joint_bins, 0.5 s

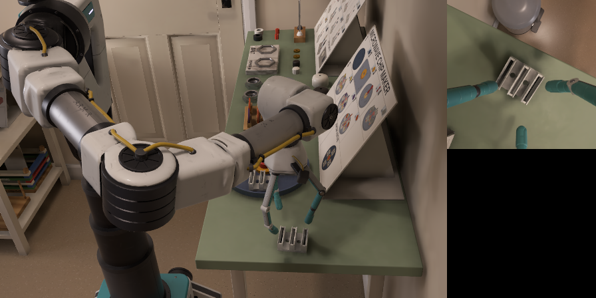R joints 77 53 -88 104 -100 83 58, 471 -195 921, 0 1 -100, -99 12 0, 72, tips 0 -42 200, 37 21 199, -36 21 199. Torso joints 431. Base. Camera 477 -1018 1680, -12 81 -57, 99 9 -9

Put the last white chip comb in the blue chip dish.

128 128 125 123 128 124 125 105 128 128 128 128 128 128 128 128 128 127 128 128 128
